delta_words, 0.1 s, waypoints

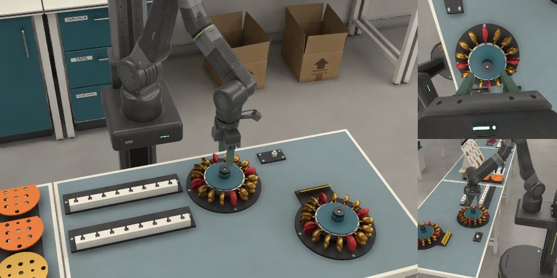R 90 1188 1305, 0 100 0, 31 0 -95, 60. Base. Camera 1313, 2 65 76, 100 -3 0

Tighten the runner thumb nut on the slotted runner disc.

R up 53 away 1 tipaway 0 B500500500
